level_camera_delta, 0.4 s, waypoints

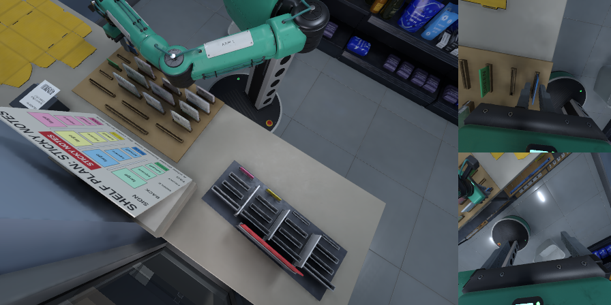R -344 456 1000, 0 100 0, -51 1 86, 110. L -369 756 722, 0 100 0, 56 0 83, 19. Base. Camera 795, 7 94 32, 100 -8 0

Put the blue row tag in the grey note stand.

R500500500 L500499500500500500481 B500500500
